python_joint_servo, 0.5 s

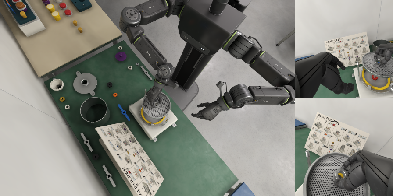R joints 99 17 -105 104 53 -66 120, 531 66 998, 6 37 -93, 98 -20 -2, 16, tips 14 18 104, 15 54 106, 5 38 53, -9 35 47, -18 35 43. L joints 125 82 -114 129 84 -54 63, 459 240 1103, 3 -45 -89, -100 -6 0, 26, tips 13 -13 105, 13 -66 105, 5 -37 62, -8 -34 55, -18 -33 50. Torso joints 732. Base. Camera 822 175 1844, -31 -19 -93, -66 75 7
right.servo_j([1.725, 0.293, -1.841, 1.815, 0.917, -1.152, 2.088])
right.gripper.move(0.016)
right.move_thumb(0.014, 0.018, 0.104)
right.move_index(0.015, 0.054, 0.106)
right.move_middle(0.005, 0.038, 0.053)
right.move_ring(-0.009, 0.035, 0.047)
right.move_little(-0.018, 0.035, 0.043)
left.servo_j([2.187, 1.437, -1.989, 2.245, 1.475, -0.936, 1.096])
left.gripper.move(0.026)
left.move_thumb(0.013, -0.013, 0.105)
left.move_index(0.013, -0.066, 0.105)
left.move_middle(0.005, -0.037, 0.062)
left.move_ring(-0.008, -0.034, 0.055)
left.move_little(-0.018, -0.033, 0.050)
torso.move(0.732)
base.move(0.000, 0.000, 0.000)

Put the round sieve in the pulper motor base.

right.servo_j([1.624, 0.260, -1.915, 1.769, 0.788, -1.110, 2.149])
right.gripper.move(0.000)
right.move_thumb(0.017, 0.044, 0.096)
right.move_index(0.017, 0.030, 0.094)
right.move_middle(0.005, 0.037, 0.053)
left.servo_j([2.180, 1.440, -1.995, 2.249, 1.463, -0.927, 1.099])
left.move_thumb(0.012, -0.013, 0.105)
left.move_middle(0.006, -0.037, 0.062)
left.move_ring(-0.009, -0.034, 0.055)
torso.move(0.736)
